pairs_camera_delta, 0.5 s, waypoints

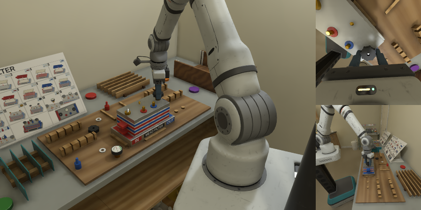R 1 -49 1179, -1 86 50, -8 -50 86, 45. Base. Camera 703, 1 -86 -50

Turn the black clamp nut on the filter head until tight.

position x=+0 y=+0 z=+0 rotation rx=-0.4 ry=+54.9 rz=+31.8 grip=-12 | base forward=+0 left=+0 turn_left=+0.0
